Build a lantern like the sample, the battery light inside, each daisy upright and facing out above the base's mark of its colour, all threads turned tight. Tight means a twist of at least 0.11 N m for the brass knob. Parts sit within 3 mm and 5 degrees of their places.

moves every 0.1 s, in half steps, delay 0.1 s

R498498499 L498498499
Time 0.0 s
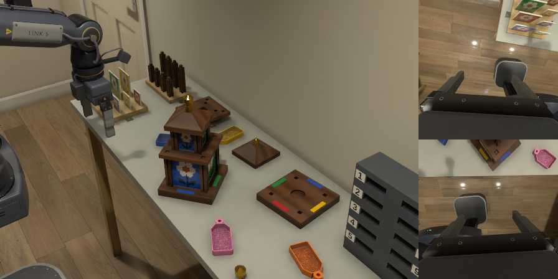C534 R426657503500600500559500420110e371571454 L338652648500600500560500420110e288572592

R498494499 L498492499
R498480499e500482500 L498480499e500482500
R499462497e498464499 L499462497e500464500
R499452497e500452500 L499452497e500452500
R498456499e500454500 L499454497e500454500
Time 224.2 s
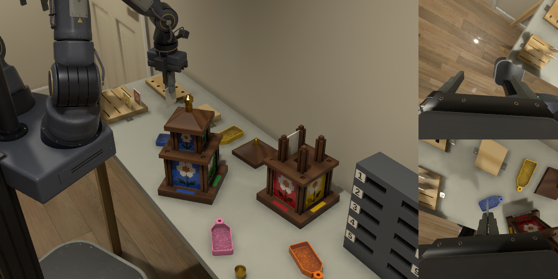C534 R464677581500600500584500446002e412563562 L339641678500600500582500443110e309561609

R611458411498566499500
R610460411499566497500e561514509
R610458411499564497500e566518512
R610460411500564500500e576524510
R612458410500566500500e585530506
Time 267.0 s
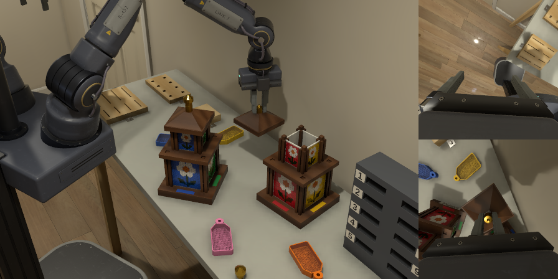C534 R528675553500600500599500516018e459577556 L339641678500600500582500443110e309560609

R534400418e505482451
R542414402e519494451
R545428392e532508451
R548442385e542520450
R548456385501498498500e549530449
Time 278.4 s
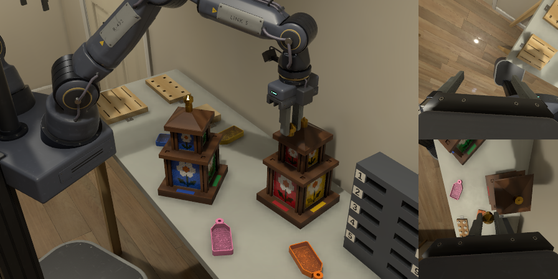C534 R540653490500600499577501564025e471580524 L339641678500600500582500443110e309560609

R547454574500452500500
R533492553502464501500
R517520527503480499500
R505528507
R498528499
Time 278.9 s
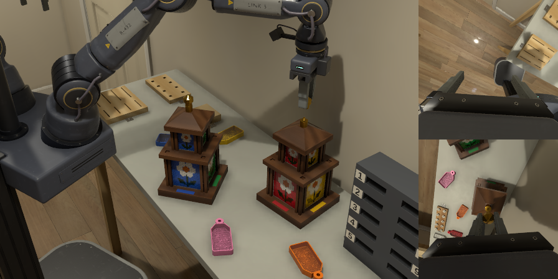C534 R549648504499600500552500586025e474585527 L339641678500600500582500443110e309560609

R496524498
R496514498
hold
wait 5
R497500501
hold
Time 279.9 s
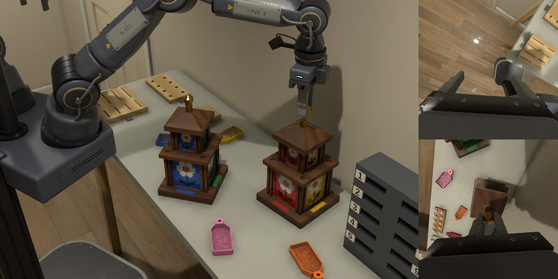C534 R549652504500600500552500585025e475585527 L339641678500600500582500443110e309560609

R496504500
R496504498
R498506499
R498506499
R498508499
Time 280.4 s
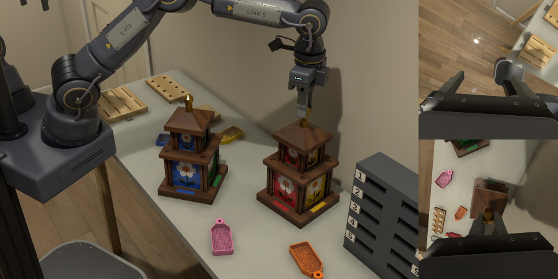C534 R549654504500600500552500585025e475585528 L339641678500600500582500443110e309560609

R496506498
R496504500
R498498499
hold
R498498499
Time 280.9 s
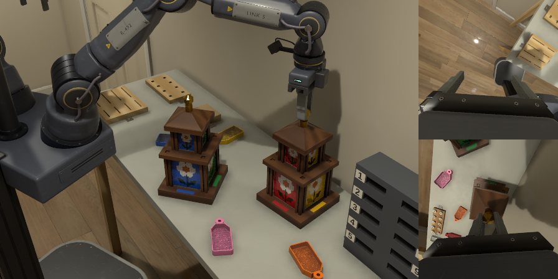C534 R549655504500600500552500585025e475585528 L339641678500600500582500443110e309560609

hold
hold
hold
R496498498500522500500
R496498498500548500500
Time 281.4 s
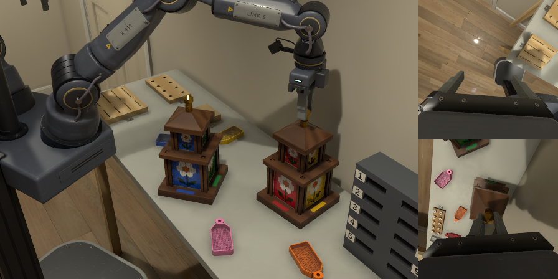C534 R549655504500600500552500585025e475585528 L339641678500600500582500443110e309560609

R497498501500580500500
R497498501500600500500
R498498499500612500500e506510519
R498498499502616501500
R498498499500616500500
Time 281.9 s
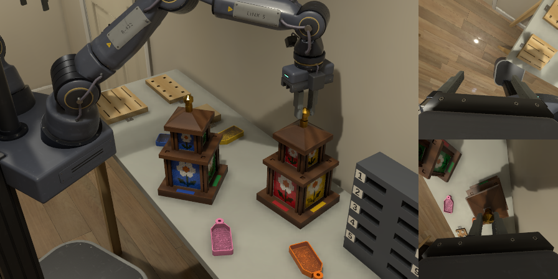C534 R549655504500600500595500532025e476586530 L339641678500600500582500443110e309560609

R497498501500614500500e505510521
R496498500500616500500
R496498498501616498500
R498498499501614498500
R498498499500614500500e508516520
